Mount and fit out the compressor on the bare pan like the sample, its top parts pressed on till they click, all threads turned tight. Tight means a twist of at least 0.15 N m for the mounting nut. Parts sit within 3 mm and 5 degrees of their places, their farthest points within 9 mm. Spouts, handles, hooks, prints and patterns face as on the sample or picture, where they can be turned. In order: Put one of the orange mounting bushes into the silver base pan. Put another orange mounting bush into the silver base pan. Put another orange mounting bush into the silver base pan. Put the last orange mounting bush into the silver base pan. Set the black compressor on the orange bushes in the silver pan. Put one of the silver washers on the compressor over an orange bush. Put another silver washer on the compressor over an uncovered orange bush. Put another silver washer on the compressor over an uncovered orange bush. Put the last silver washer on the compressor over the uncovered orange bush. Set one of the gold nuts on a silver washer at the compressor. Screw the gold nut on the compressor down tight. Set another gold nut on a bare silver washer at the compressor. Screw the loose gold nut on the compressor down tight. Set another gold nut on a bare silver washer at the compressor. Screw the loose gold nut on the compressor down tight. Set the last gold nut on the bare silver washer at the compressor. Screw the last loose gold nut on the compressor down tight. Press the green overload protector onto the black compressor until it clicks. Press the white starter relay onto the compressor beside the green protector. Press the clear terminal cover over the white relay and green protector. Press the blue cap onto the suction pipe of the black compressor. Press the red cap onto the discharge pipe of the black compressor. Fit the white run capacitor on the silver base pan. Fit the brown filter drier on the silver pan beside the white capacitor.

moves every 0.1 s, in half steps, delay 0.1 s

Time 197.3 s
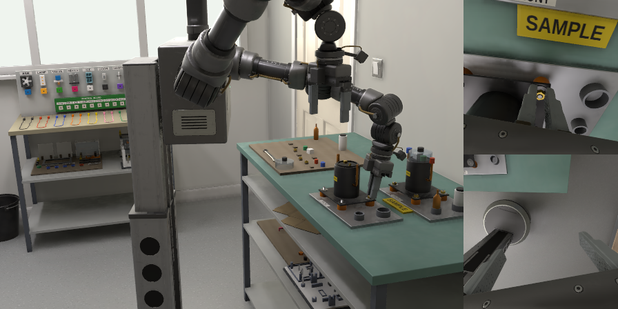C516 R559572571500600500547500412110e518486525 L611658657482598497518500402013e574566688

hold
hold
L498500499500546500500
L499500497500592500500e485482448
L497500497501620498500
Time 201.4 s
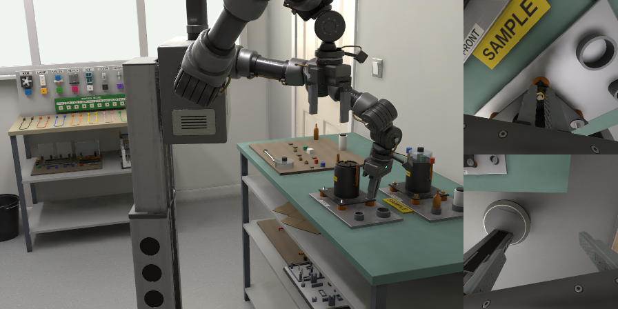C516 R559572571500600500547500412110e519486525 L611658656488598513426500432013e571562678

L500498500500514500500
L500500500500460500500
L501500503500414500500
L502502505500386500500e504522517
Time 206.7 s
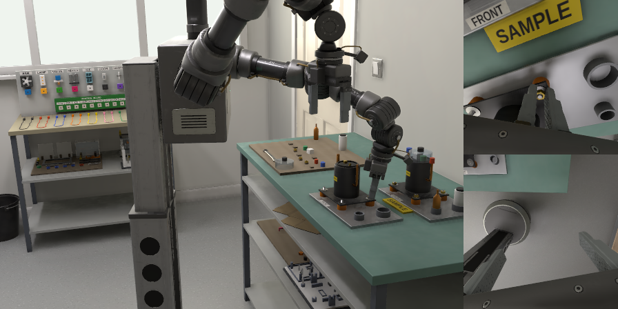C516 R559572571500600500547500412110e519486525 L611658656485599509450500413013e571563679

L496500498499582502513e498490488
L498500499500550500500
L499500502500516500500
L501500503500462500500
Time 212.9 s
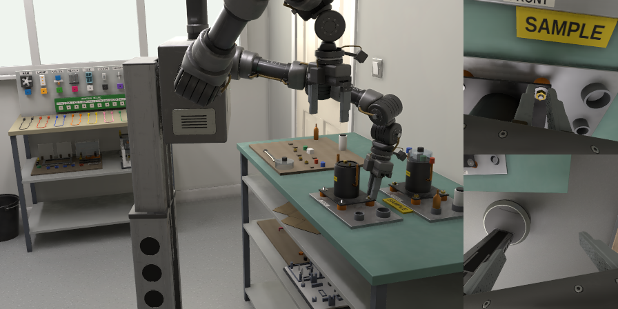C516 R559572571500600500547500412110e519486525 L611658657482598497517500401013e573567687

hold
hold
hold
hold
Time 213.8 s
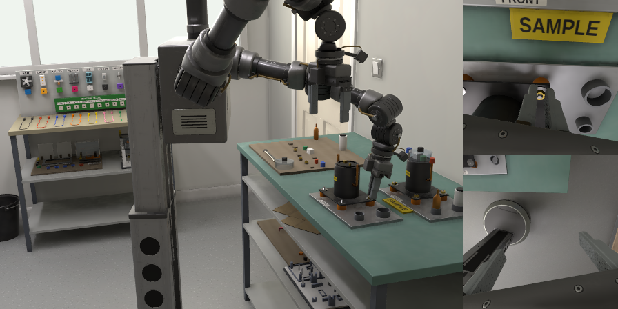C516 R559572571500600500547500412110e519486525 L611658657482598500499500400012e572566683

L500500500500492500500
hold
hold
hold
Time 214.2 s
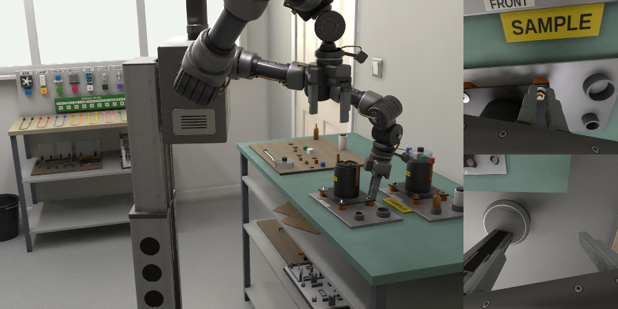C516 R559572571500600500547500412110e519486525 L611658657482598500498500400012e572567683

hold
L498500499500510500500
L498502499500520500500
L498502499500518500500
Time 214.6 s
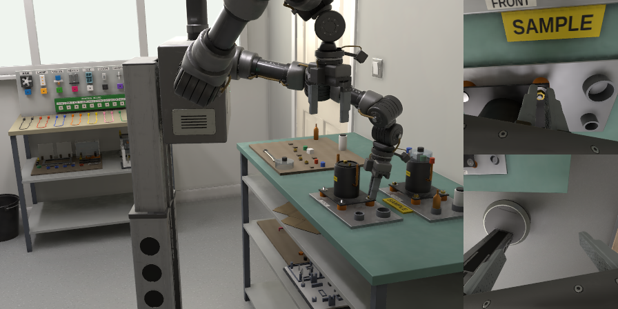C516 R559572571500600500547500412110e519486525 L611658657482598501495500400012e572566682

hold
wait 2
L498502499500502500514
hold
hold
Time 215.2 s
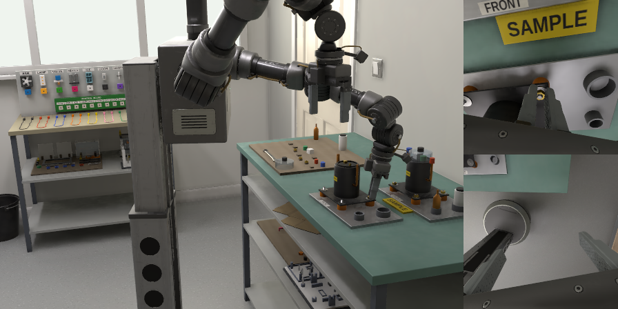C516 R559572571500600500547500412110e519486525 L611658657482598502490500401012e572566682

hold
hold
hold
L501484503
L501460503
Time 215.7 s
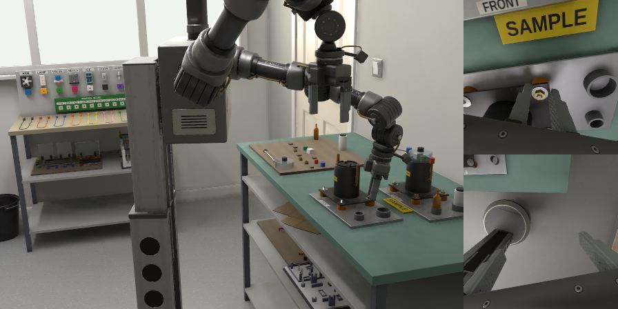C516 R559572571500600500547500412110e519486525 L611658656482598502489500401026e572566682

L500430504e521438542
L496406509e525414554
L493390517e522398560
L491386527499498502500e513400560
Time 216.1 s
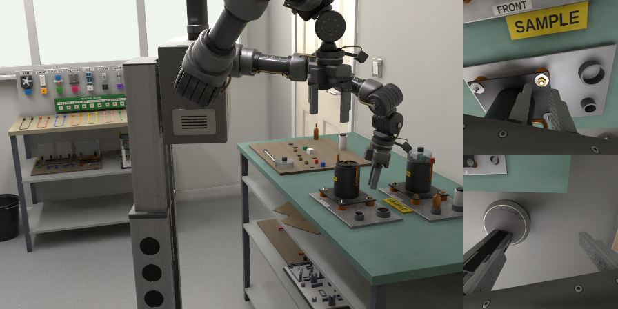C516 R560572571500600500547500412110e519486525 L611643657483598502489500401026e576550692

L484408548499494502500e509414576
L474446580500492504500e508438603
L466480605501490507500e504464622
L464494615499490506500e498482626
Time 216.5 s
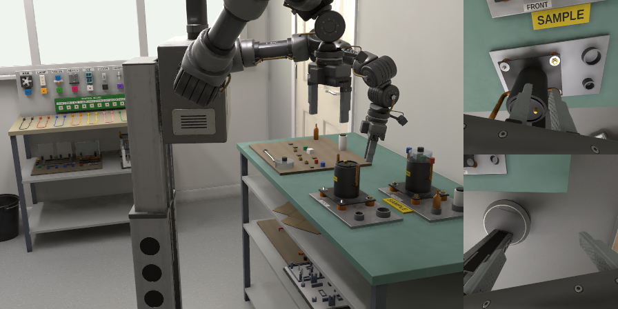C516 R559572570500600500547500412110e519486525 L607628669481598502493500400026e578537711

L464504615499490506500e492492621
L463514612499490506500
L462522610499490506500
L462528608500492504500
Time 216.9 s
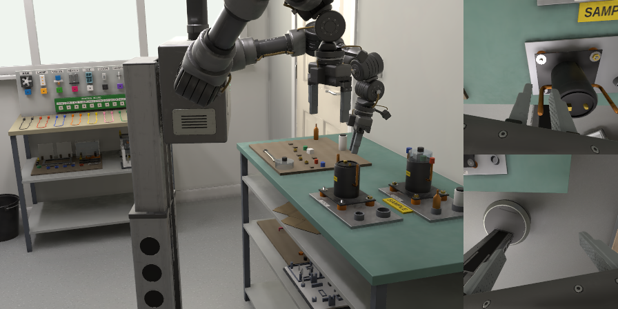C516 R559572571500600500547500412110e519486525 L600629692478597500500500400026e575537735

L464532609502492505500
L466534610501490507500
L466534610499490506500e466514585
L464532609500490504500
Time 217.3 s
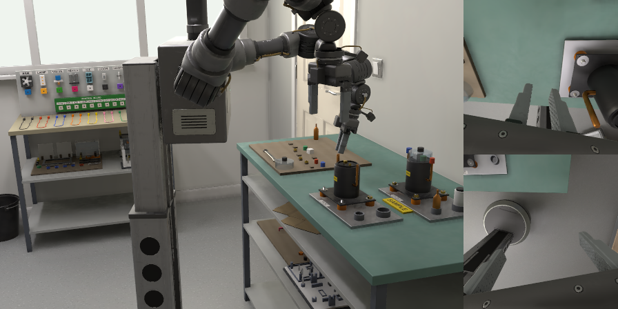C516 R559572571500600500547500412110e519486525 L593636714474597498507500400026e569541754

L463530606500490504500
L464532609500490504500
L464532609500490504500
L465532607500492504500e457514560
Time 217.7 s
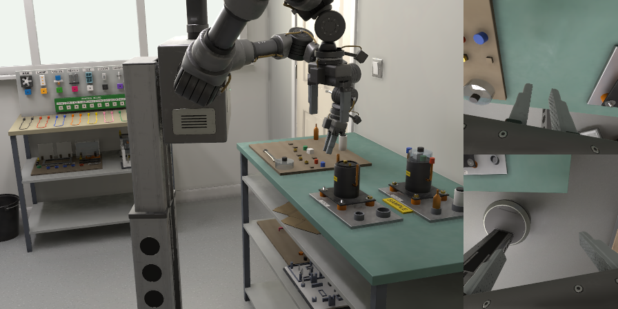C516 R559572571500600500547500412110e519486525 L586642735472596496513500401026e561544769

L464532609499492506500e459512554
L467532608498490504500e457514549
Re500500500 L467532603500490504500e461516544
L468530600500492504500e467518536
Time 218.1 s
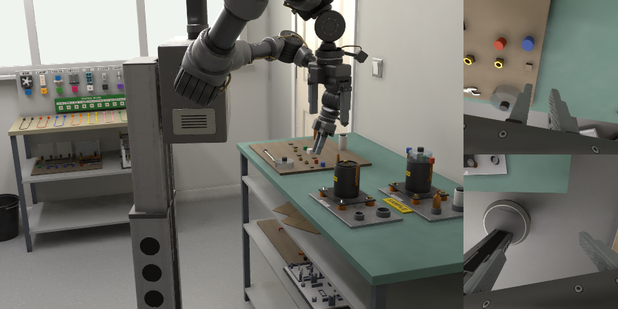C516 R559572571500600500547500412110e519485525 L578648757469595493520499402026e552547779

L472530580500494504500
L485528550
L492528525500498500500e491526507
Le496518505
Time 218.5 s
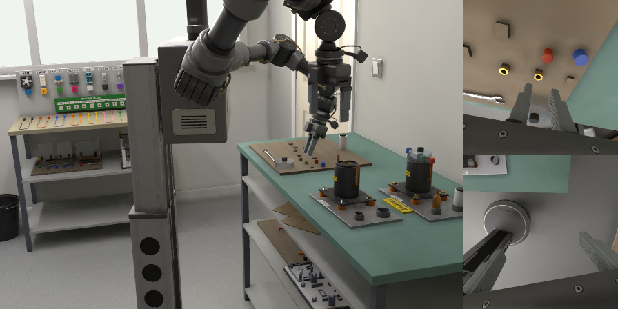C516 R559572571500600500547500412110e519486525 L574655771467594492524500403026e549552783

L499504502
hold
hold
L495512496
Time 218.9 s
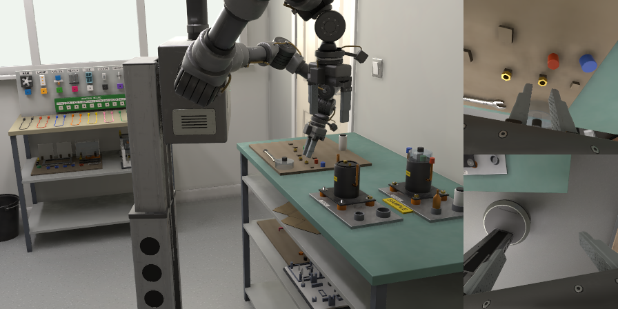C516 R559572571500600500547500412110e519486525 L574656772467594492524500403026e548553783

L492524494
L493528495502498501500
L496520498
L500510500500500500500
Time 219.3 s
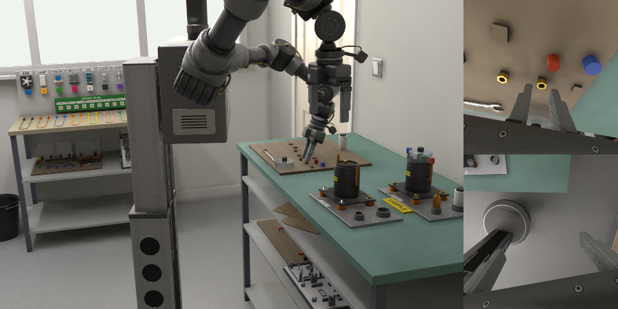C516 R559572571500600500547500412110e519486525 L573660771467594492525500403026e549556783

hold
hold
L498500499500500500483
hold
L500500500
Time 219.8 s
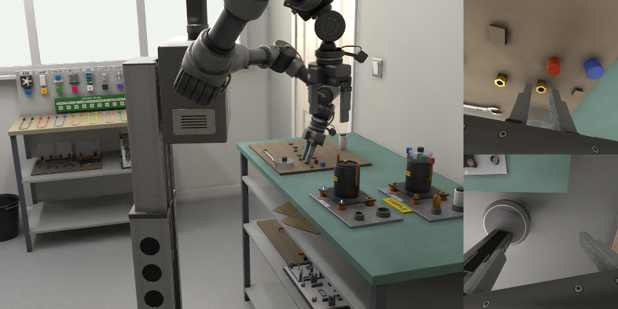C516 R559572571500600500547500412110e519486525 L572661771467594492524500403026e549556783

hold
hold
hold
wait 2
L500476496
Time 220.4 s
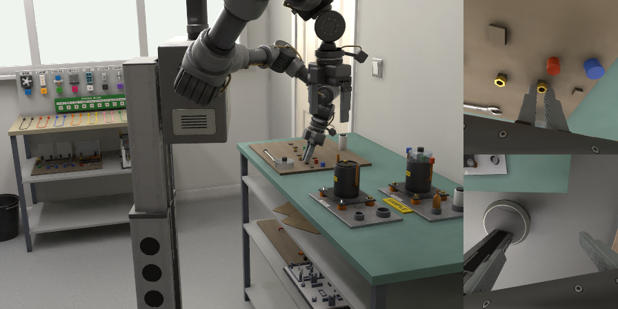C516 R559572571500600500547500412110e519486525 L572661771467594492524500403013e549556783

L501452487500506500500
L505444459500518500500
L507454429500530500500
L510460406500538500500
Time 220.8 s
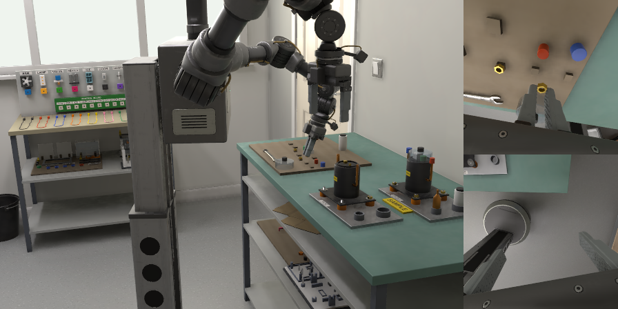C516 R559572571500600500547500412110e519486525 L573652764466594495514500401013e550551782

L511462403500542500500e545468450
L511462403499542502500e550470443
L510462404499540502500e549472441
L509462404500540500500e548476434
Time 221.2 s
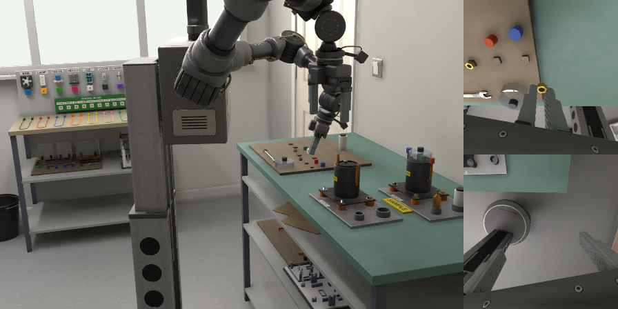C516 R560572571500600500547500412110e519486525 L575644744466594505485500401013e559545772

L509462404500540500500e550464419
L510462404499540502500e549456412
L511462403499540502500e545460410
L510462404500540500500e538466412
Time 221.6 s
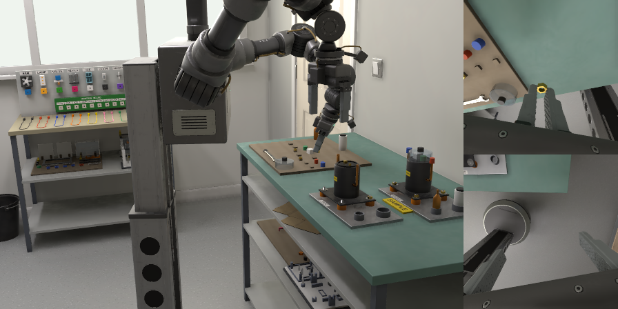C516 R559572571500600500547500412110e519486525 L578637725469594515458500409013e569537755

L508464405500540500500e533460403
L510462404500542500500e527448392
L510462404500540500500e520454391
L510462404500540500500
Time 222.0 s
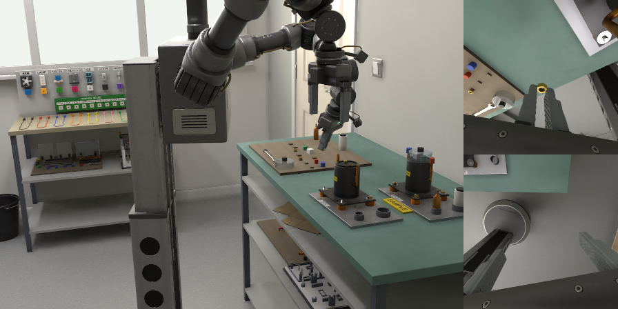C516 R559572571500600500547500412110e519486525 L580629706474594523434501425013e574529734

L510464404497540501500
L510472404497542501500
L510484404500542500500
L510496406500540500500e497492390
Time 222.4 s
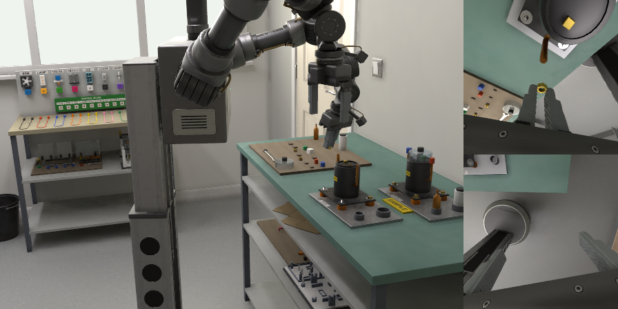C516 R559572571500600500547500412110e519486525 L582624687481594529415500447013e575525714

L510504404500540500500
L510508404500540500500
L509512404500540500500
L509514404498540499500
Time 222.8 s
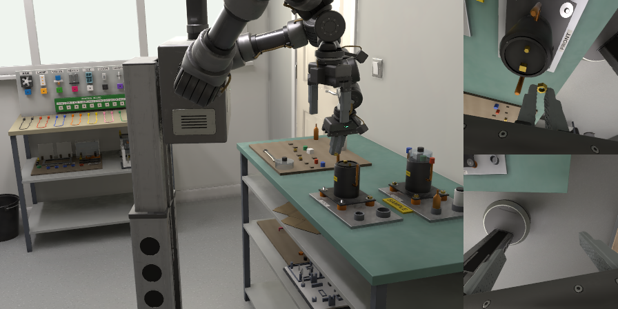C516 R559572571500600500547500412110e519486525 L584625667490594534404499472013e573525692

L509520408498540499500
L510546421499536497500
L508574436499528497500
L505594459498518499500
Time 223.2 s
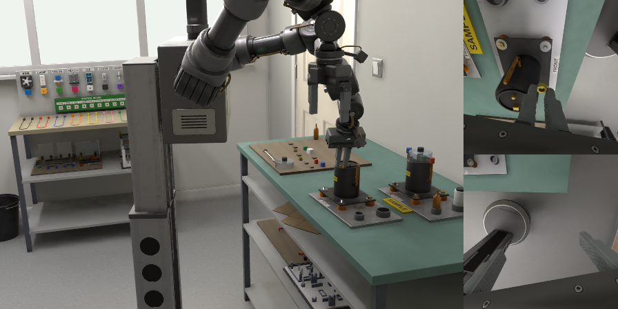C516 R559572571500600500547500412110e519486525 L585633651499594535400500497013e569533674

L502598475500512500500
L502582490e499582482
L500562496
L500532500498500499500
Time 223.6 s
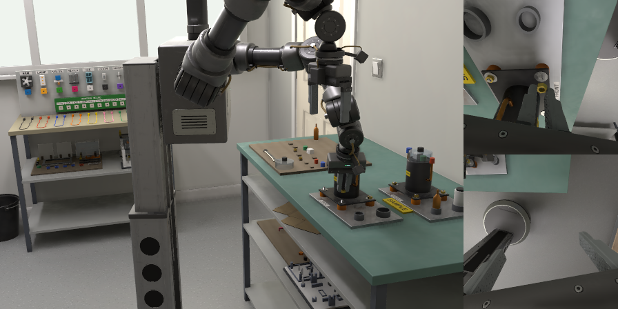C516 R559572571500600500547500412110e519486525 L586650647500594535400500502013e568549669

hold
hold
hold
hold
L500500504
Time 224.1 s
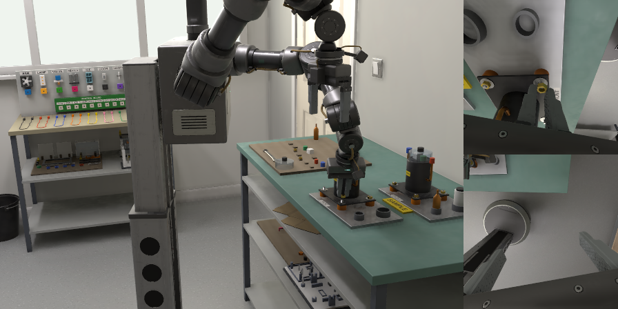C516 R559572571500600500547500412110e519486525 L586652647501594534400500502013e568550669

L499502508
L500504511
L500504511
L500504511
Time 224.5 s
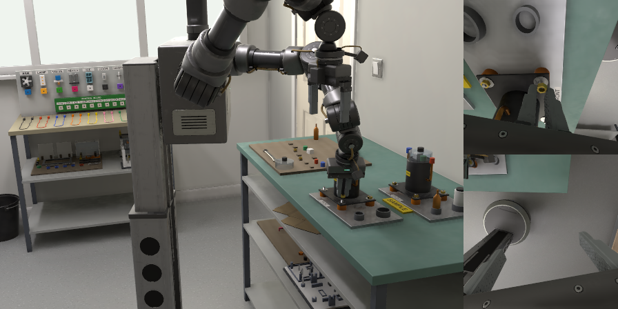C516 R559572571500600500547500412110e519486525 L586652649501594534400500502013e569550671

L500504511
L500506511
L500506511
L501508509
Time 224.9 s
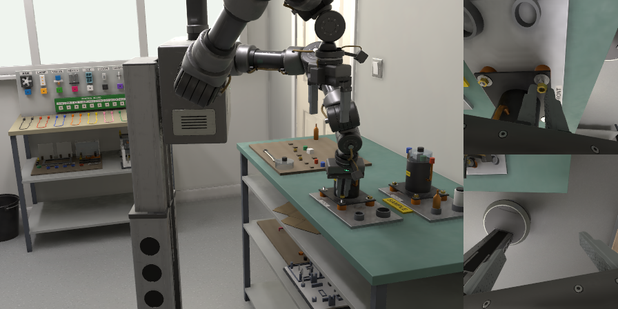C516 R559572571500600500547500412110e519486525 L586653651501594534400500502013e570550673

L500508504
L499510502
L500512500
L500512500
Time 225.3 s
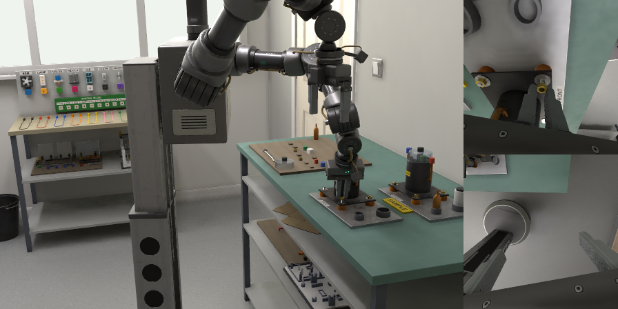C516 R559572571500600500547500412110e519486525 L586655651501594534400500502013e570552673

L500512500
L500512500e499516502
L499512502e503524503
L499500502e501496498
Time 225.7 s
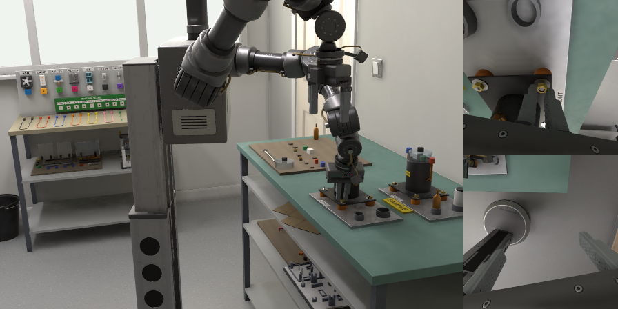C516 R559572571500600500547500412110e519486525 L586657651501594534400500502013e570554673

Le501492498
hold
hold
hold
